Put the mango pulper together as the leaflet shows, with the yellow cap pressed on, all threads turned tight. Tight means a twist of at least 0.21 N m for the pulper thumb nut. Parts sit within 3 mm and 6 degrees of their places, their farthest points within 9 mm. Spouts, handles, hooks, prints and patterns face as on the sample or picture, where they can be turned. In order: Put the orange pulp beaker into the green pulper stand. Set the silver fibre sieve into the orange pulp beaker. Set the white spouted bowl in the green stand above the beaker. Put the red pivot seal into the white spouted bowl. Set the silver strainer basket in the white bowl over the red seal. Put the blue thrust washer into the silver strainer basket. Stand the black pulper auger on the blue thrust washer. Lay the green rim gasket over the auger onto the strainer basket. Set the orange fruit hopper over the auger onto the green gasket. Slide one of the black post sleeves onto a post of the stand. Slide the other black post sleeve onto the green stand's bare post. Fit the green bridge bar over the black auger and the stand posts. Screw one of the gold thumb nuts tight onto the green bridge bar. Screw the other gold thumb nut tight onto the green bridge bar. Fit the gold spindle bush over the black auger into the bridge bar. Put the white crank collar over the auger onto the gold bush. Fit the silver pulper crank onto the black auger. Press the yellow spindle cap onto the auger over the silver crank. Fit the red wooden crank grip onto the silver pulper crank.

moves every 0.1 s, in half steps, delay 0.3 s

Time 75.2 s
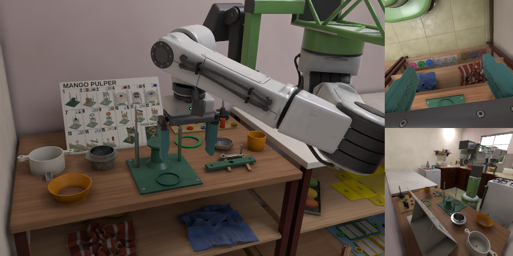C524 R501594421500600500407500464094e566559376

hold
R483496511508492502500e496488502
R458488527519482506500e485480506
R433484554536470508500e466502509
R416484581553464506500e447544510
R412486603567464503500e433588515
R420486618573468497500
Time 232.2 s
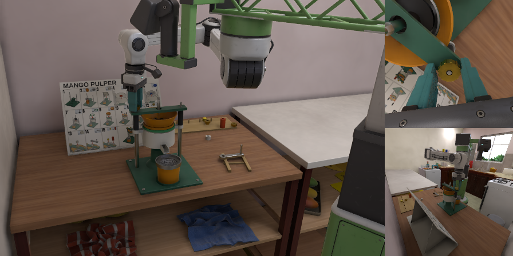C524 R454617552499600500484500401036e523555597

hold
hold
hold
hold
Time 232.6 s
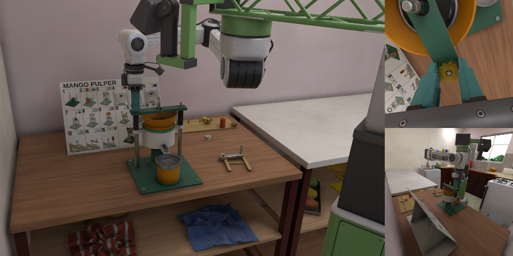C524 R454617551500600500516500401028e523556597

R501500502500548500500
R501500502500594500500
R501500502500616500500
R501500502500620500500e502494499
R501500502500620500500
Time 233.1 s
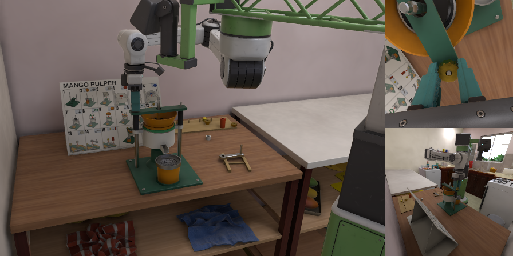C524 R454617551500600500505500400027e523555597

R500500500500620500500
R500500500500620500500
R500500500500618500500
R500500500500618500500
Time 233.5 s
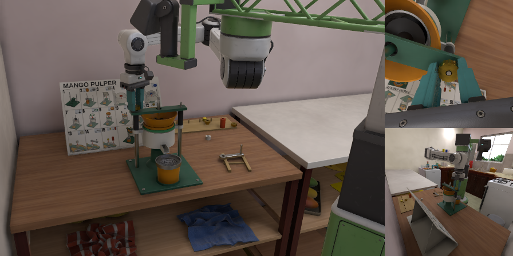C524 R454617552500600500429500430027e523554597

R500500500500618500500
R500500500500618500500
R500500500500616500500
R498500501500616500500
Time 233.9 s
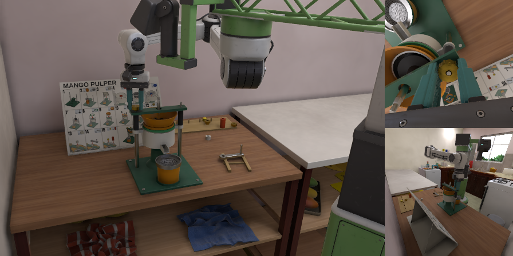C524 R454617552500600500400500508027e523550597

R498500501500618500500
R498500501500618500500
R498500501500618500500
R498500501500618500500
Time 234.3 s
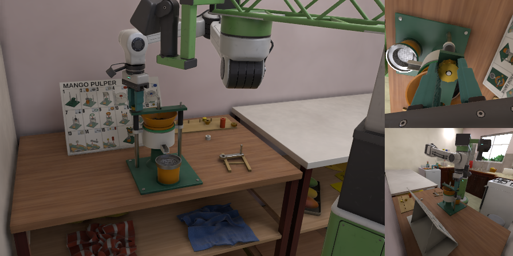C524 R454617552500600500439500579027e523546596

R498500501500618500500
R498500501500618500500
R498500501500618500500
R499500503500618500500
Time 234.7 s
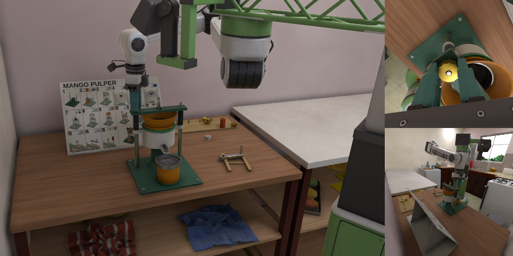C524 R454617551500600500519500598027e523541595

R499500503500616500500
R499500503500614500500e496480493
R499500503500608500510e498490496
R499500503500572500509
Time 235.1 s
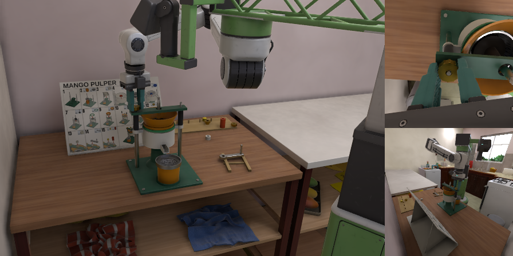C524 R454617551500600500586500550027e522536593

R499500503500530500500
R500500500
hold
R502500499500500500500
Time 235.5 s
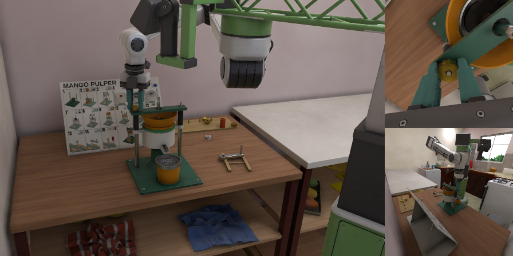C524 R454617552500600500598500482030e522533592

R500500500
hold
hold
hold
hold
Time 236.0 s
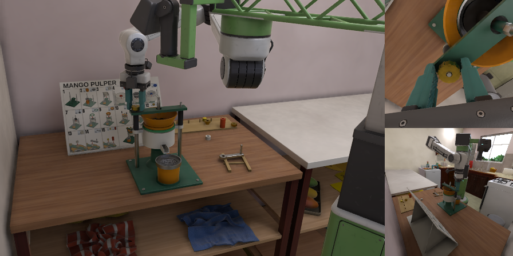C524 R454617552500600500598500479036e522533592

hold
R502498499500452500500e505550518
R502498499500406500500
R500500500500386500500
R500500500500384500500
R500500500500382500500
R500500500500382500500
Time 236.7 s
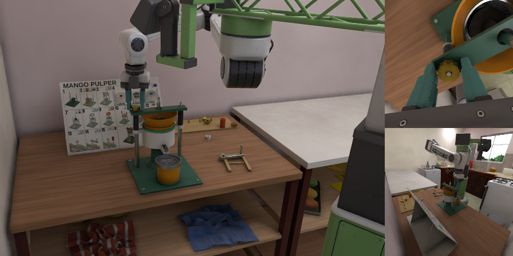C524 R454617552500600500598500521036e523541595

R499498498500382500500
R500500500500382500500
R500500500500382500500
R500500500500384500500
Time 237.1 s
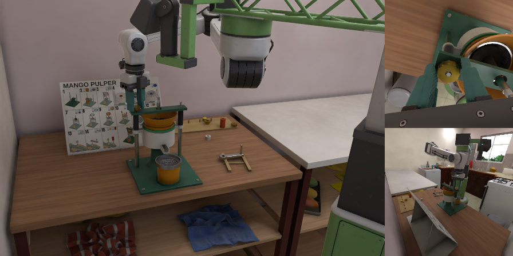C524 R454617552500600500558500582036e523544596

R500498500500384500500
R500500500500382500500
R500500500500382500500
R500500500500382500500
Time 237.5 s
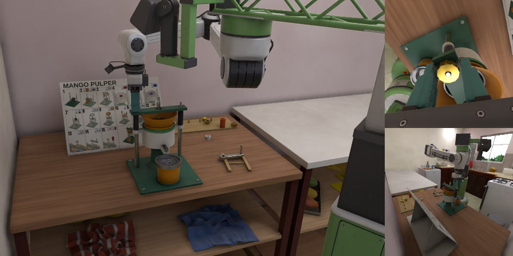C524 R454617552500600500477500597036e523548596

R502498499500382500500
R502500499500384500500e502522504
R500500500500384500500
R500500500500382500500
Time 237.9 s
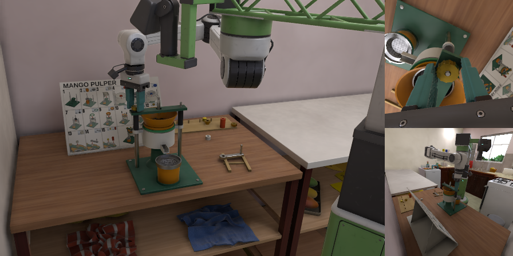C524 R454617552500600500412500547036e523552597

R500498500500382500500
R500498500500382500500
R500500500500382500500
R500500500500382500500
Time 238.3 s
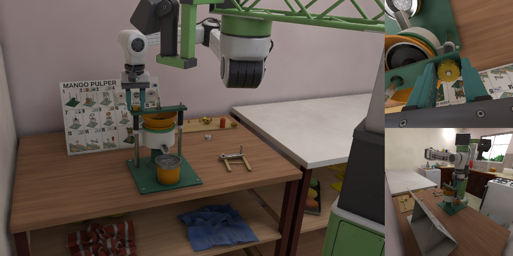C524 R454617552500600500406500465036e523555597

R500500500500384500500
R500498500500392500464
R500500500500430500500
R500500500500472500500
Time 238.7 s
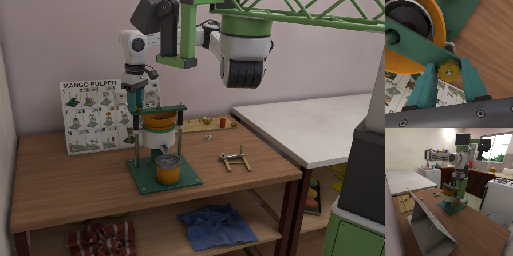C524 R454617552500600500464500407036e523558598

hold
hold
hold
hold
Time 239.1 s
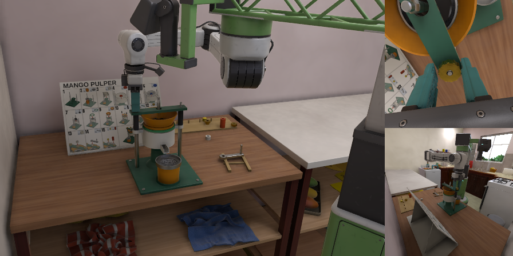C524 R454617552500600500515500401036e523559598

hold
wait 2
R501498502502546499500
R501500502502594499500
R501500502500618500500
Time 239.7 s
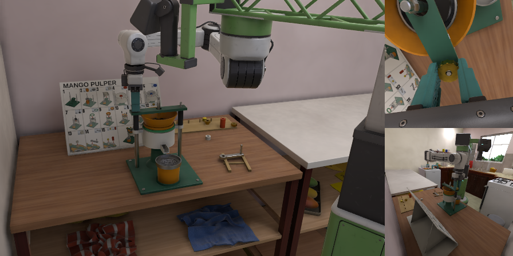C524 R454617551500600499516499401028e523559598

R501500502500618500500
R501500502502618499500e500494500
R500500500500618500500
R500500500500618500500
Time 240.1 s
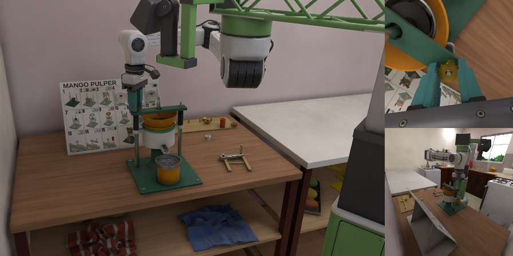C524 R454617552500600500454499411028e523557598

R500500500499618498500
R500500500500618500500
R500500500500618500500
R500500500500618500500
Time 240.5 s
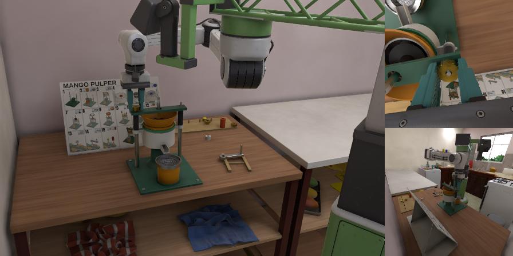C524 R454617552500600500403500476028e523556597

R500500500500618500500
R498500501500618500500
R498500501499618498500
R498500501499618498500
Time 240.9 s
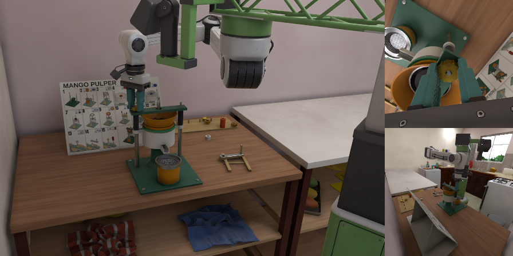C524 R454617552500600500418500557028e523553597

R498500501500618500500
R498500501500616500500
R498500501500616500500
R498500501500618500500
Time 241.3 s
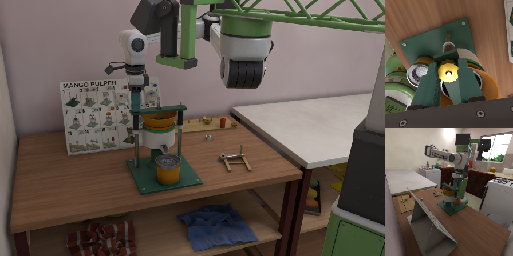C524 R454617551500600500488500599028e523549596

R498500501500618500500e501484497
R499500503500618500500
R499500503500618500500
R499500503500618500500
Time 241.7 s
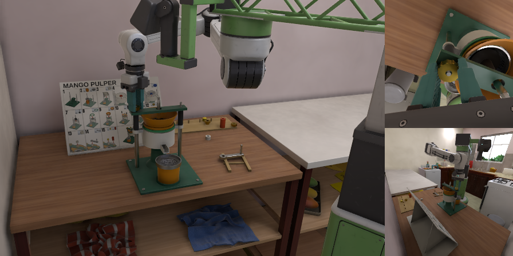C524 R454617551500600500566500575028e523545596

R499500503500610500510
R499500503502572499508
hold
hold
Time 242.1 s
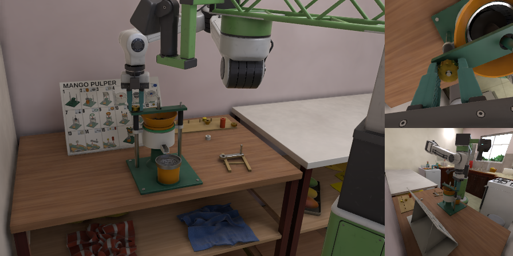C524 R454617551500600500600500501028e523540594

R499500503500500500500
hold
hold
hold
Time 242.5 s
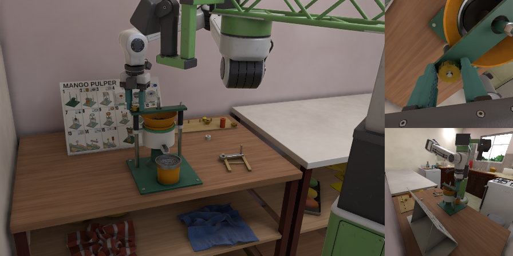C524 R454617552500600500598500479036e522538594

hold
R502498499500452500500
R502498499500406500500
R500500500500384500500
R500500500500382500500
R500500500500382500500
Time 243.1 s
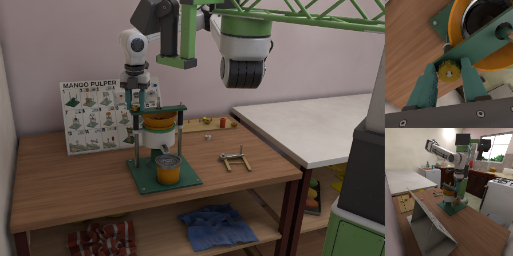C524 R454617552500600500600500501036e522539594

R500498500500384500500
R500498500500384500500
R500500500500382500500
R500500500500382500500
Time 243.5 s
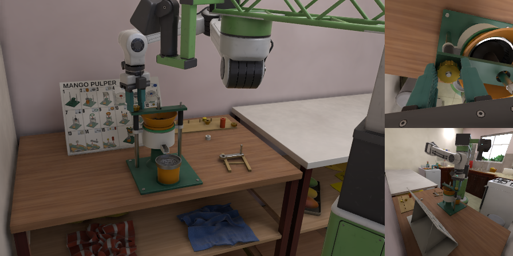C524 R454617552500600500566500575036e523544595

R500500500500382500500
R500500500500382500500
R500500500498382501500
R500498500498384501500
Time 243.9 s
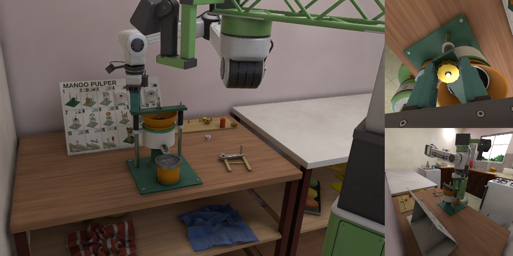C524 R454617552500600500487500599036e522548596

R500498500500384500500
R502500499500382500500
R502500499500382500500
R500500500500382500500
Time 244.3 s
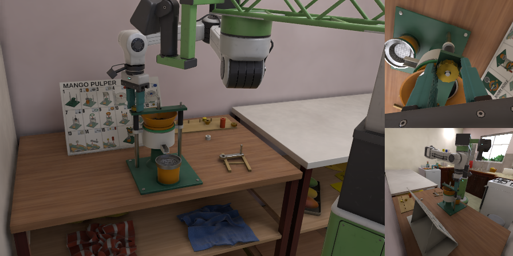C524 R454617552500600500418500557036e523551597

R500500500500382500500
R500500500500382500500
R500498500500384500500
R499498498500384500500
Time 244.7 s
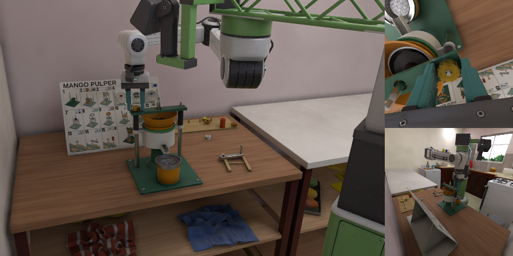C524 R454617552500600500406500465036e523555597

R500500500500382500500
R500500500500382500500
R500500500500390500464
R500498500500430500500e501514502
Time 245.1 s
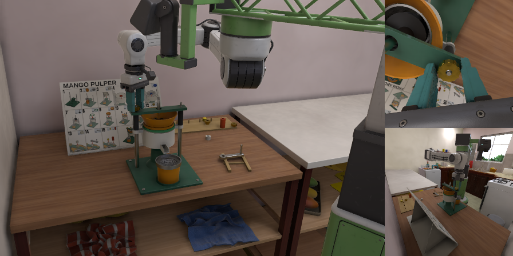C524 R454617552500600500454500411036e523556597

R500500500500472500500
hold
R501500502
hold
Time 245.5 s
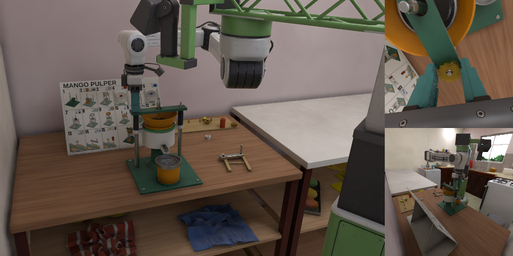C524 R454617552500600500515500401030e523559598

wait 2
R501500502500548500500
R501500502500596500500
R501500502500618500500
R501500502500618500500
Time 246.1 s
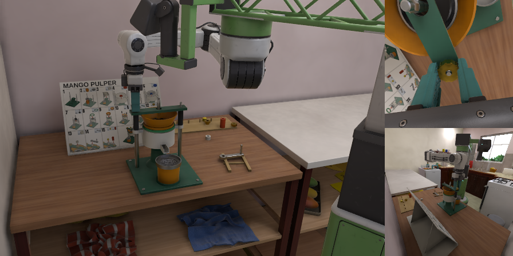C524 R454617551500600500513500401028e522560598

R501500502500620500500
R500500500500620500500
R500500500500620500500
R500500500500620500500
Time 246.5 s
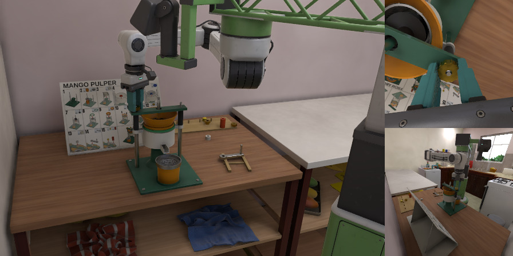C524 R454617552500600500437500422028e523558598

R500500500500618500500
R500500500500618500500
R500500500500618500500
R500500500499618498500
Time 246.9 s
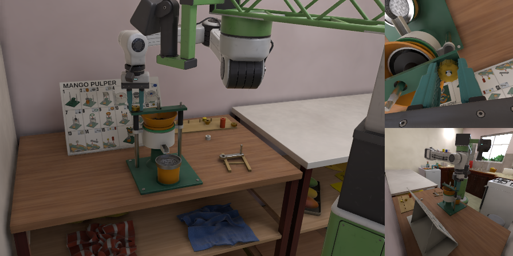C524 R454617552500600500400500497028e523555597

R498500501499618498500e497494499
R498500501500618500500
R498500501500616500500
R498500501500616500500
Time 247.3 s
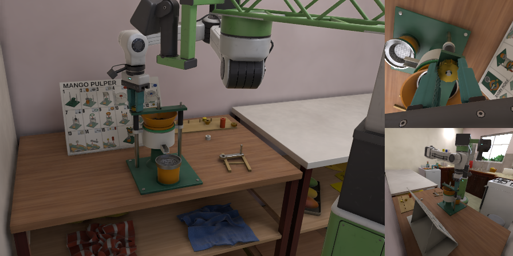C524 R454617552500600500432500573028e523551597

R498500501500618500500
R498500501500618500500
R498500501500618500500
R498500501500618500500
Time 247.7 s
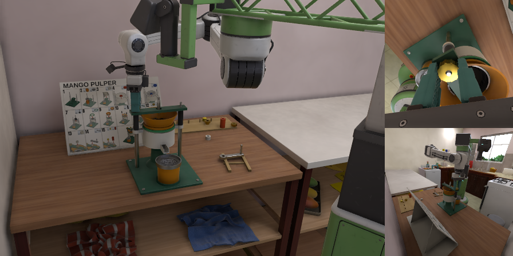C524 R454617551500600500519500598028e523548596

R499500503500618500500
R499500503500618500500
R499500503500618500500
R499500503500610500510
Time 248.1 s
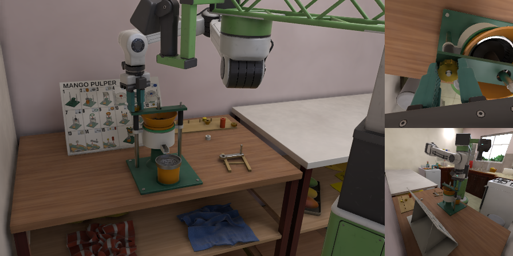C524 R454617551500600500580500559028e523545596

R499500503500570500508
R499500503500528500500
hold
hold
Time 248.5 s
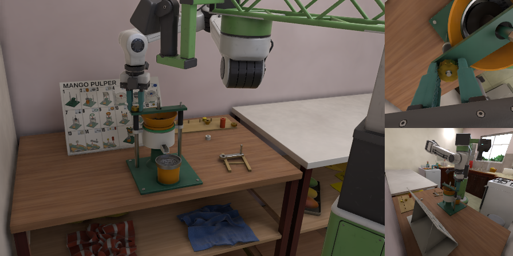C524 R454617551500600500599500485028e522540594

hold
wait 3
R500500500500454500500
R500500500500406500500
R500500500500384500500
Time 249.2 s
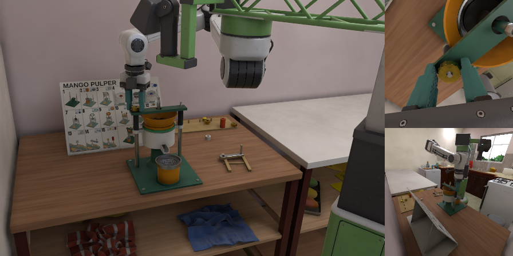C524 R454618552500600500598500479036e522539594

R500498500500384500500
R502500499500382500500
R500500500501382502500
R500500500501382502500
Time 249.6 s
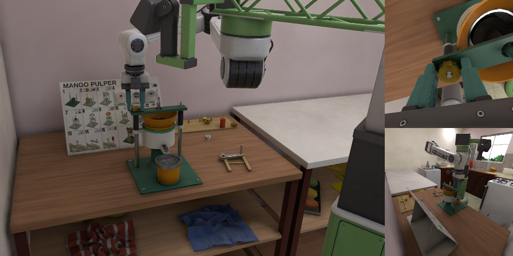C524 R454618552500600500591500541036e522543595

R500498500500382500500e504526507
R502500499500382500500
R500500500500384500500
R500500500500384500500
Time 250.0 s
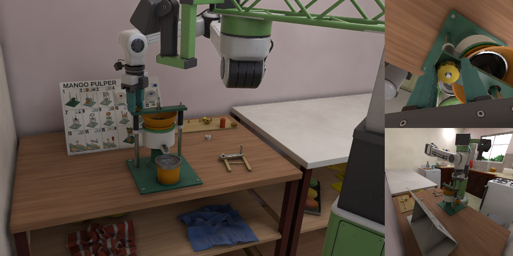C524 R454618552500600500539500592036e523546596

R499498498500382500500
R500498500500382500500
R502500499500382500500
R500500500500382500500
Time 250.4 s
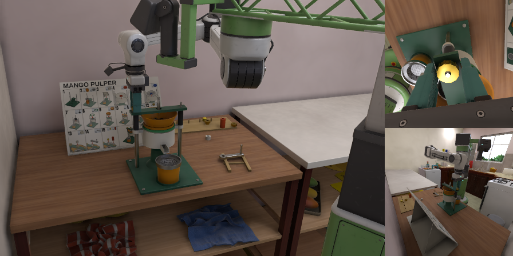C524 R454618552500600500457500590036e523551597

R500500500500382500500
R500500500500384500500
R500500500500384500500
R500498500500382500500
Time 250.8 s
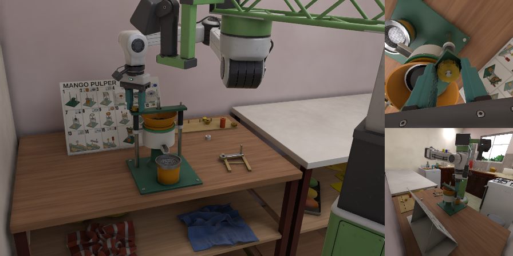C524 R454618552500600500404500527036e523554597

R500498500500382500500
R502500499500382500500
R502500499500382500500
R500500500500382500500
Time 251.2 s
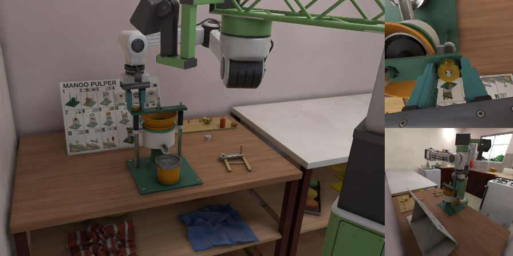C524 R454618552500600500416500446036e523556597

R500498500500392500464
R500498500500430500500
R500500500500472500500
hold
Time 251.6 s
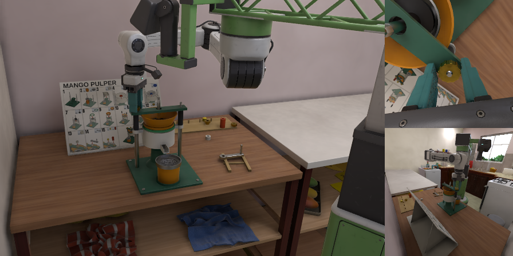C524 R454618552500600500485500401036e523558598

hold
hold
hold
hold
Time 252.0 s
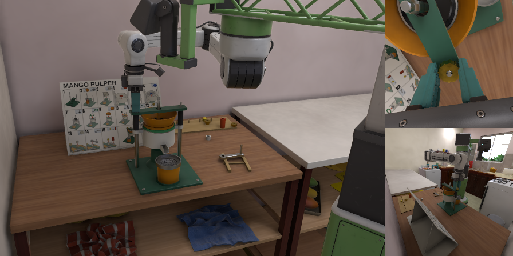C524 R454618551500600500516500401028e523559598

R501500502500548500500
R501500502500594500500e499498498
R501500502500614500500
R500500500500616500500
R500500500500618500500
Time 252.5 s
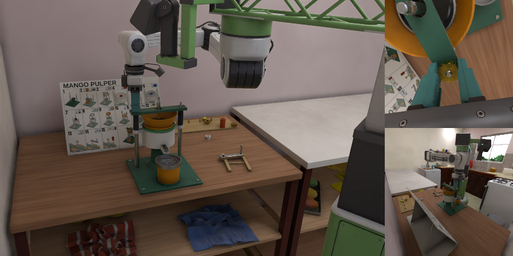C524 R454618551500600500505500400027e523559598

R501500502500618500500
R501500502500616500500
R501500502500616500500
R500500500499616498500
